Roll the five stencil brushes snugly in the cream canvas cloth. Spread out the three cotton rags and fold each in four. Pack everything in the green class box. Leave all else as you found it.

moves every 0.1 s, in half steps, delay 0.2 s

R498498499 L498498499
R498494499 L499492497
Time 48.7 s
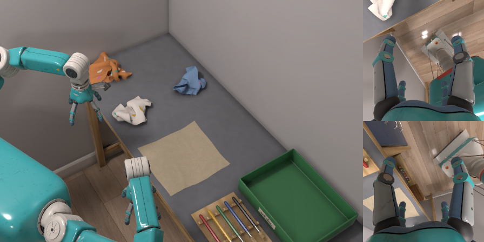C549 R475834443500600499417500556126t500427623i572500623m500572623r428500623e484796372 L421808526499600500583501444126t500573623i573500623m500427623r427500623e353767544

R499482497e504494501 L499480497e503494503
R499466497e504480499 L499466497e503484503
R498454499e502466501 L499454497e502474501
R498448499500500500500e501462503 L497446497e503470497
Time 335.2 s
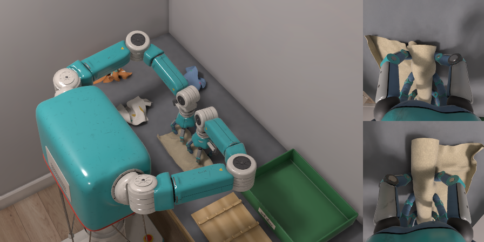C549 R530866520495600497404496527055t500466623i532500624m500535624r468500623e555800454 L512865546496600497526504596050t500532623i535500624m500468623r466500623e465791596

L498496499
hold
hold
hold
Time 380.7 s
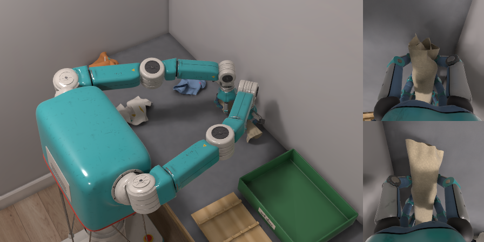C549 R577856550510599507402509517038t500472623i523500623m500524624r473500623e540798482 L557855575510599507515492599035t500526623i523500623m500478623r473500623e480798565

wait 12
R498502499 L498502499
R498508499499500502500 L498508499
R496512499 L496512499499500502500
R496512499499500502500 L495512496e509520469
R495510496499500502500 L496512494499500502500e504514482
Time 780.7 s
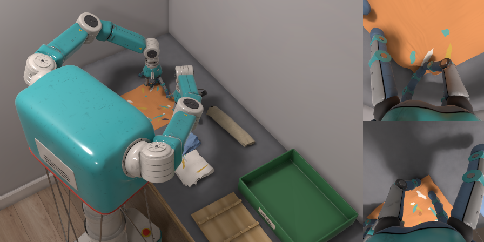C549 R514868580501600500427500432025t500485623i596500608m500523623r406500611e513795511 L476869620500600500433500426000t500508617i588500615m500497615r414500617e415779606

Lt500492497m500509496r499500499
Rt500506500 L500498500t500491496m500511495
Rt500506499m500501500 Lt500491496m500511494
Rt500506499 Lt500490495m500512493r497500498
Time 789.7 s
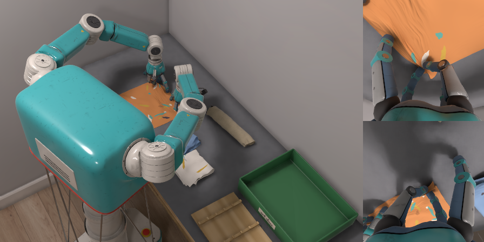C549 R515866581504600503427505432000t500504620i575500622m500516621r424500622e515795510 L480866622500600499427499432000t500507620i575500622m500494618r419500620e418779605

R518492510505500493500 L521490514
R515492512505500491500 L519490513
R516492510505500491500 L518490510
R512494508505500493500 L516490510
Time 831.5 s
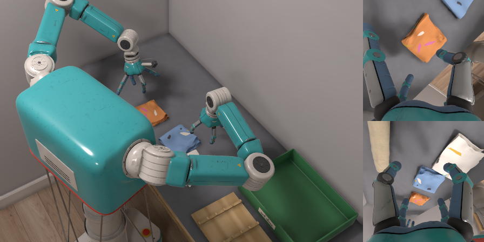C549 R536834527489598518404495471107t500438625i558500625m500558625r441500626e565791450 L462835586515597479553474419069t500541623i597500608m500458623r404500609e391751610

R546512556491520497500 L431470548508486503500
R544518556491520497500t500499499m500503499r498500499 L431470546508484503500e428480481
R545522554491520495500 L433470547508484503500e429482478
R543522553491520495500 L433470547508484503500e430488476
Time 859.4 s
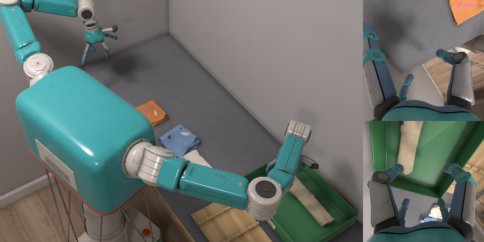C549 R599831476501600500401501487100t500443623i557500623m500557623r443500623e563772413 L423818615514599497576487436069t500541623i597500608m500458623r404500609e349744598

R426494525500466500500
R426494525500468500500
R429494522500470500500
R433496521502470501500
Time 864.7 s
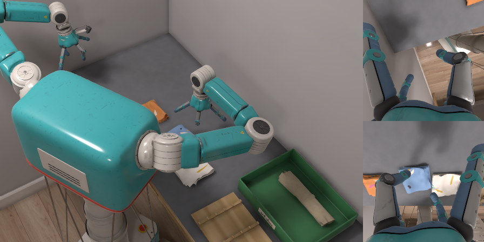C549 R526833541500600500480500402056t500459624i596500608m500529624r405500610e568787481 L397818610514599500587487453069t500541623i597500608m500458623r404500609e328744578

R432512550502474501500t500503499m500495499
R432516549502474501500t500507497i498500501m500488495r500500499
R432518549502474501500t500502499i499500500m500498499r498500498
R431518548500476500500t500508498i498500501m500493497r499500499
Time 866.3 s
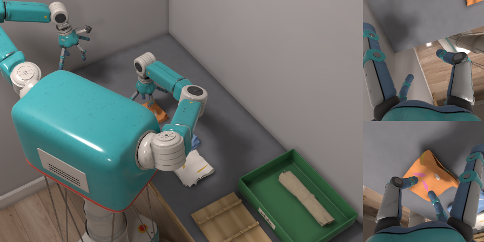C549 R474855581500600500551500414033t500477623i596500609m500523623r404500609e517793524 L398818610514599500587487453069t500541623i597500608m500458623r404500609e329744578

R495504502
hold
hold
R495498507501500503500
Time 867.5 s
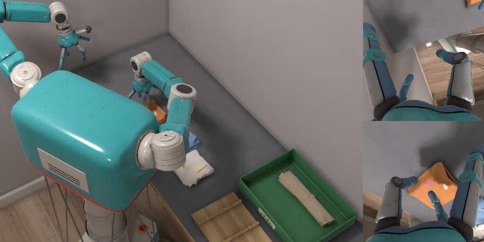C549 R471858587499600502555502416033t500477623i596500609m500523623r404500609e508793525 L398818610514599500587487453069t500541623i597500608m500458623r404500609e329744578

R499516497e502506505 L499516497e490550503
R497530497e504510508 L499530497e487576506
R499534497e505512510 L498534499e488578504
R501526498e503508510 L500526500e490568503
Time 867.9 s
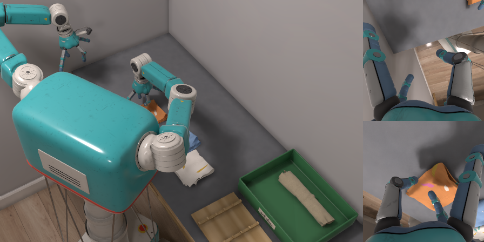C549 R471860587499600502555502416033t500477623i596500609m500523623r404500609e508794526 L398821610514599499587487453069t500541623i597500608m500458623r404500609e328749578

R501510498e502498507 Le493550502
Re501494504
hold
L501496498
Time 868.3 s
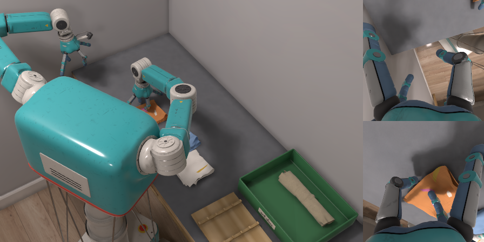C549 R471865587499600502554502416033t500477623i596500609m500523623r404500609e509795527 L397826610514599500587488453069t500541623i597500608m500458623r404500609e325763579

hold
R500498500498500499500
R500502500
R499508497496500499500
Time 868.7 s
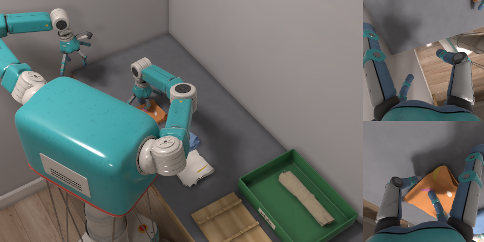C549 R471865587499600502555502416033t500477623i596500609m500523623r404500609e509794528 L398825610514599500587488453069t500541623i597500608m500458623r404500609e325764579

R499512497
R498512499497498497500
R500510500
R500508500496500499500
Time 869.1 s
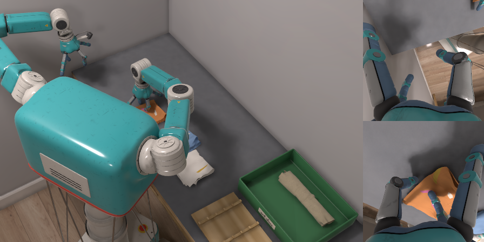C549 R471867587500600500555500416033t500477623i596500609m500523623r404500609e507795528 L398825610514599500587488452069t500541623i597500608m500458623r404500609e325763579

hold
R500506500
Rm500501502
hold
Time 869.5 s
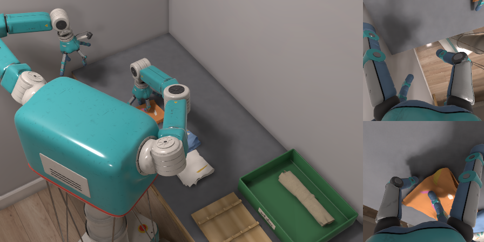C549 R471868587501600497555497416032t500477623i596500609m500523622r404500609e504796528 L397825610514599500587488452069t500541623i597500608m500458623r404500609e325763579

Rt500505500m500498502
Rm500497501
Rt500505500m500502501
R500508500t500505500
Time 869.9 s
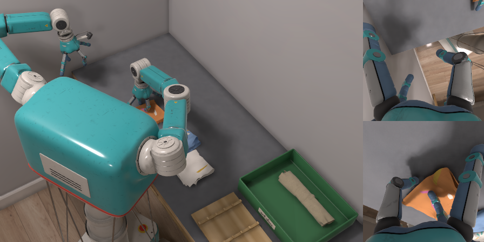C549 R471868587501600497555497416028t500480623i596500609m500522623r404500609e504796528 L397825609514599500587488452069t500541623i597500608m500458623r404500609e325764579

Rt500505500
R501506498t500505500
Rt500505500
Rt500505500
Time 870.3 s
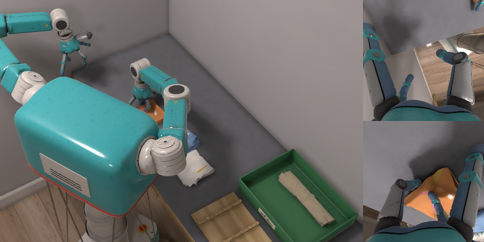C549 R471868587501600497555497416024t500485623i596500609m500523622r404500609e504796528 L397825610514599500587488452069t500541623i597500608m500458623r404500609e325764579

Rt500505500
Rt500505500
Rt500506500
Rt500506500
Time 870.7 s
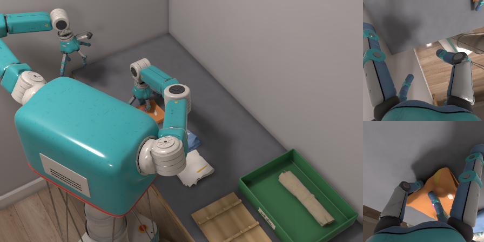C549 R471868587501600497555497417018t500491623i596500609m500522622r404500609e504796528 L398825610514599500587488452069t500541623i597500608m500458623r404500609e325764579

Rt500506499
Rt500506499
Rt500505497m500496499
Rt500510493i498500502m500486495r503500503
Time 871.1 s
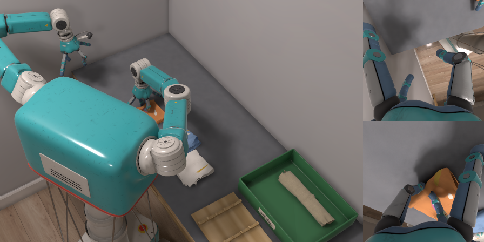C549 R471868587501600497555497417012t500497624i596500609m500523622r404500609e504796528 L397825610514599500587488452069t500541623i597500608m500458623r404500609e325763579

Rt500516489i495500504m500478490r505500504
Rt500515489i493500505m500479490r505500504
Ri494500505r505500504
Ri495500504m500484492r505500504
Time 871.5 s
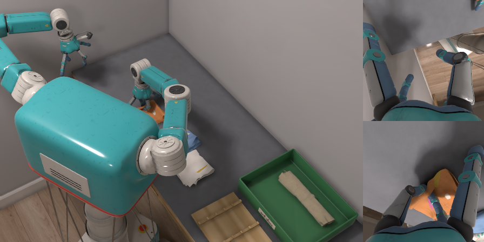C549 R471868587501600497555497417001t500501621i592500612m500516619r407500611e504796528 L398825610514599500587488452069t500541623i597500608m500458623r404500609e325764579

Ri494500504r506500504
R501500496i496500503r506500504
Rr506500504
R501500496i498500501r506500503
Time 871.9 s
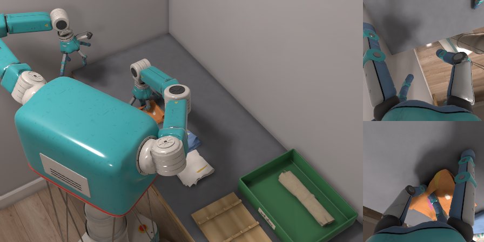C549 R471868587501600497555497417001t500501621i585500617m500516619r413500616e504796528 L398825610514599500587488452069t500541623i597500608m500458623r404500609e325763579

R501500496i499500500r506500503
hold
R503500497i498500501r505500502
Ri495500503
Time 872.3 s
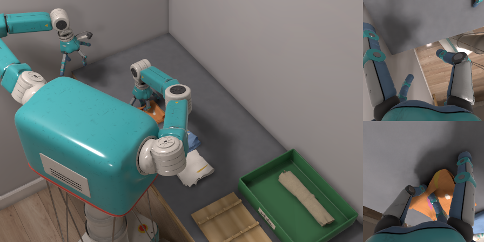C549 R471868587501600498555498417001t500501621i583500618m500516619r420500620e505796528 L398825610514599500587488452069t500541623i597500608m500458623r404500609e325763579

hold
R501500496
hold
hold
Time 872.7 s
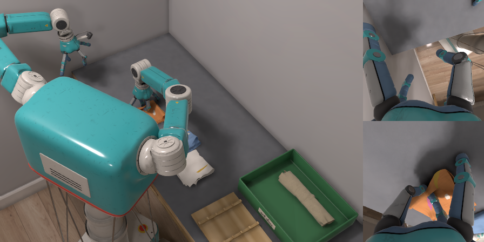C549 R471868587501600498555498417001t500501621i579500621m500516619r424500621e505796528 L398825610514599500587488452069t500541623i597500608m500458623r404500609e325763579

hold
hold
R501498498
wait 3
R501498498
hold
R501498498
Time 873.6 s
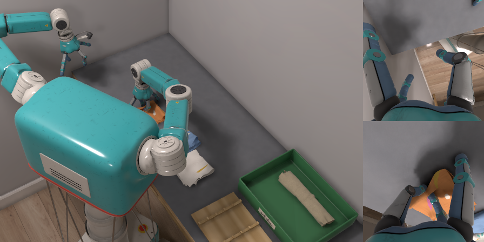C549 R471868587501600497555497417001t500501621i579500621m500516619r424500621e506796528 L398825610514599500587488452069t500541623i597500608m500458623r404500609e325763579

hold
R501496498
R501490496502500501500e511504498
R502482494
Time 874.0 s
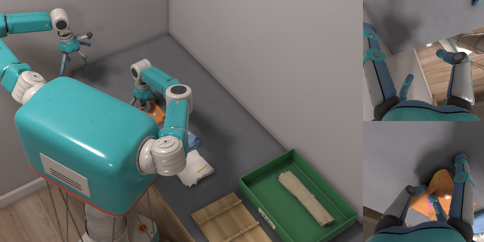C549 R471868586501600497555497417001t500501621i579500621m500516619r424500621e506796528 L398825610514599500587488452069t500541623i597500608m500458623r404500609e325763579

R505474493504500501500
R505466491504500501500
R506464489505500504500
R508464488505500504500
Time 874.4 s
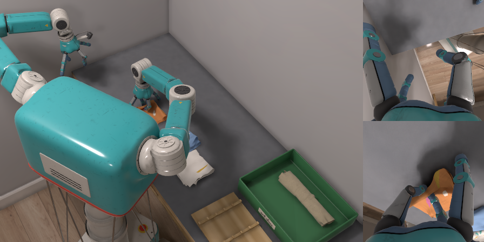C549 R472866586500600499555499417001t500501621i579500621m500516619r424500621e510796527 L398825610514599500587488452069t500541623i597500608m500458623r404500609e325763579

R511466487503500503500
R510466484503500503500
R510468482503502503500
R512468483504502501500
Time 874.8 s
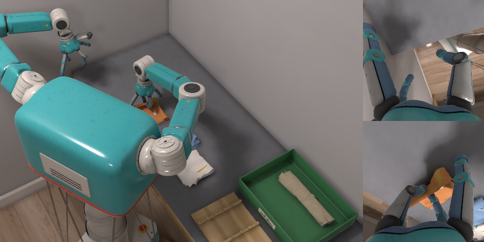C549 R474859583498600502555503417001t500501621i579500621m500516619r424500621e518792526 L398825610514599500587488452069t500541623i597500608m500458623r404500609e325763579

R512468483504502501500
R512468483503502503500
R512468483
R512470483502502501500
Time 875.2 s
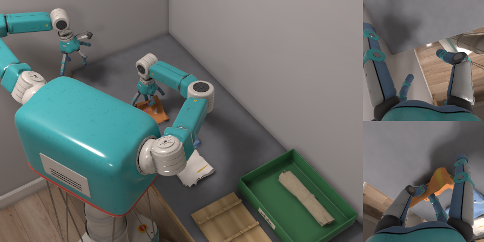C549 R476852580496600505554506416001t500501621i579500621m500516619r424500621e525789524 L398825610514599500587488452069t500541623i597500608m500458623r404500609e325763579

R512470483502504501500
R513470481502504501500
R515470482500504500500
R515470482500506500500
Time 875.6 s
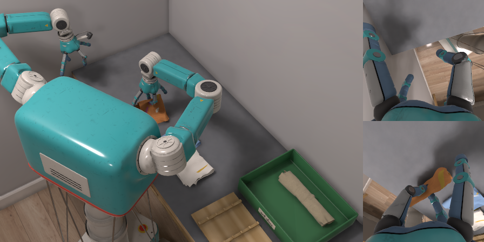C549 R479846577495600507552508415001t500501621i579500621m500516619r424500621e531785522 L398825610514599500587488452069t500541623i597500608m500458623r404500609e325763579

R513472481499506502500
R514472479499506502500
R515472480500506500500
R515472480500506500500
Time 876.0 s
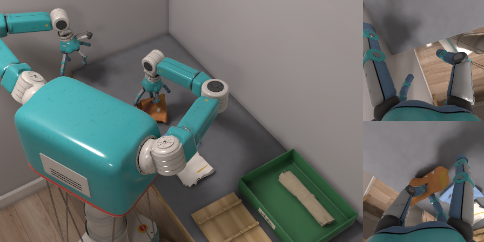C549 R482840573495600507549509413001t500501621i579500621m500516619r424500621e537782520 L398825610514599500587488452069t500541623i597500608m500458623r404500609e325763579

R517474481500508500500
R517474481500508500500
R517474481500508500500
R517474481499508502500
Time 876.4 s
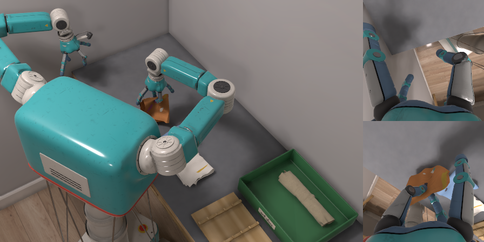C549 R485835569495600508544509411001t500501621i579500621m500516619r424500621e541779517 L398825610514599500587488452069t500541623i597500608m500458623r404500609e325763579

R515478482499508502500
R512482483500508500500
R506488489
hold
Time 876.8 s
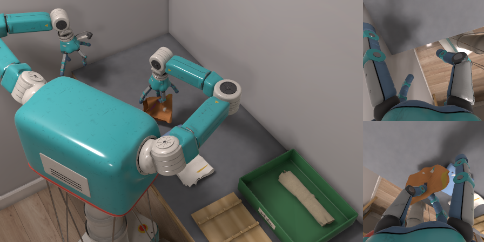C549 R489830565494600508539510408001t500501621i579500621m500516619r424500621e546777514 L398825610514599500587488452069t500541623i597500608m500458623r404500609e325763579

hold
hold
hold
hold
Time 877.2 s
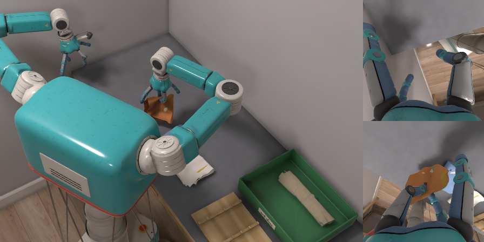C549 R489829564494600508537510408001t500501621i579500621m500516619r424500621e547776513 L398825610514599500587488452069t500541623i597500608m500458623r404500609e325763579

hold
hold
hold
hold
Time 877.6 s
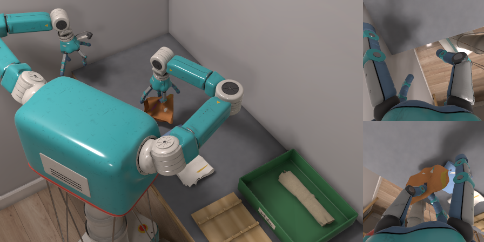C549 R489829564494600508537509408001t500501621i579500621m500516619r424500621e547776513 L398825610514599500587488452069t500541623i597500608m500458623r404500609e325763579

hold
hold
hold
hold
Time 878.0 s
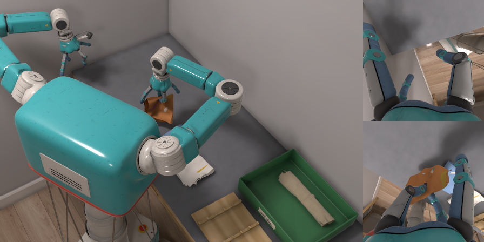C549 R489829564494600508537509408001t500501621i579500621m500516619r424500621e547776513 L398825610514599500587488452069t500541623i597500608m500458623r404500609e325763579

hold
hold
hold
hold
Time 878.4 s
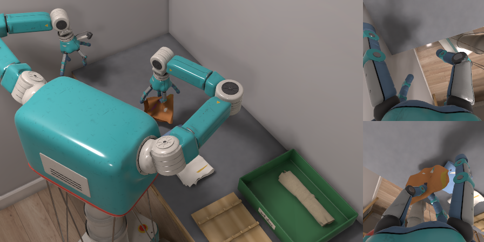C549 R489829564494600508537509408001t500501621i579500621m500516619r424500621e547776513 L398825610514599500587488452069t500541623i597500608m500458623r404500609e325763579

hold
R507494492500502500500
R513490486498506499500
R522488478498510499500
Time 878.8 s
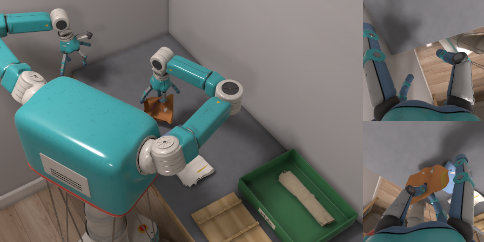C549 R489829564494600508537509408001t500501621i579500621m500516619r424500621e547776513 L398825610514599500587488452069t500541623i597500608m500458623r404500609e325763579

R526486473498512499500
R533482467498514499500
R539480461496516499500
R544478454496520499500
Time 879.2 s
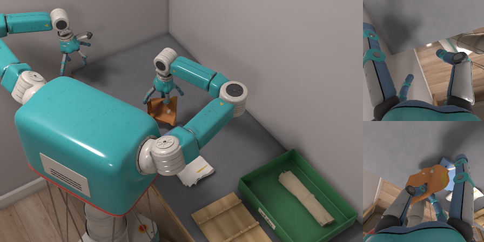C549 R494827559495600507531508405001t500501621i579500621m500516619r424500621e551775509 L398825610514599500587488452069t500541623i597500608m500458623r404500609e325763579

R549476449496522499500
R556478443496522499500
R559480440496522499500
R560484438496522499500
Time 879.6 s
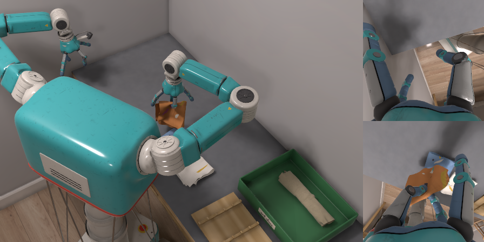C549 R503823550497600506517506402001t500502621i579500621m500516619r424500621e559772500 L398825610514599500587488452069t500541623i597500608m500458623r404500609e325763579

R560488438496520499500
R558492437496520499500
R558494436498520499500
R560496436498518499500
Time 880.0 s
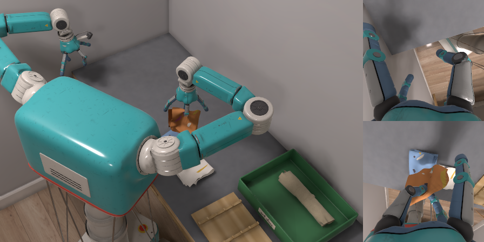C549 R516820537498600504501504400001t500502621i579500621m500516619r424500621e568770485 L398825610514599500587488452069t500541623i597500608m500458623r404500609e325763579

R560494436498518499500
R558494437496518499500
R558496437496518499500
R558496437498518499500
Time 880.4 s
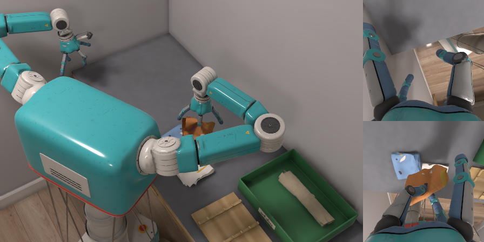C549 R529819523499600503487503401001t500502621i579500621m500516619r424500621e574767465 L398825610514599500587488452069t500541623i597500608m500458623r404500609e325763579

R558494436498518499500
R558494436498518499500
R560496438498520499500
R560496438498520499500
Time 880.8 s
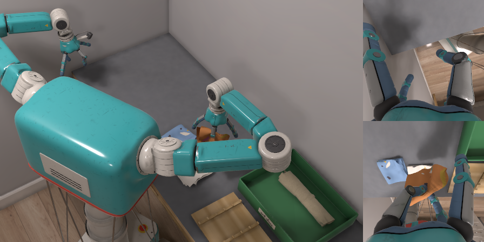C549 R541818509499600501473501404001t500502621i579500621m500516619r424500621e574763444 L398825610514599500587488452069t500541623i597500608m500458623r404500609e325763579

R560494438498518499500
R557494439498518499500
R558496437498520499500
R560498438498520499500
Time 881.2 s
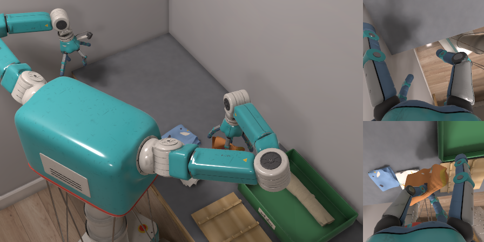C549 R554818495500600500460500408001t500502621i579500621m500516619r424500621e568756425 L398825610514599500587488452069t500541623i597500608m500458623r404500609e325763579

R560498438498518499500
R560498438500518500500e461480455
R560498438500520500500
R559498440500520500500
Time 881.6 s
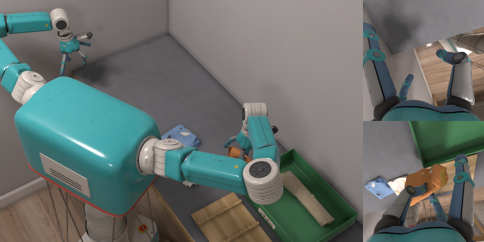C549 R567817481500600499447499415001t500502621i579500621m500516619r424500621e559749412 L398825610514599500587488452069t500541623i597500608m500458623r404500609e325763579

R560500438498520499500
R561500439498520499500
R559500440500520500500
R560500438501520498500
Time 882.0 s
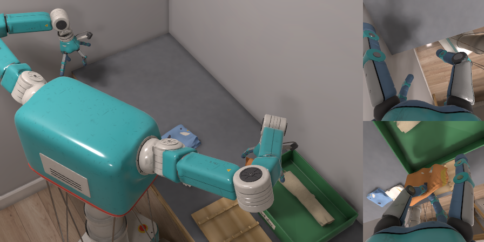C549 R580818468500600499435499424001t500502621i579500621m500516619r424500621e552746404 L398825610514599500587488452069t500541623i597500608m500458623r404500609e325763579

R559500440501518498500
R554500442500518500500
R548502447500516500500e498506495
R542502453500514500500
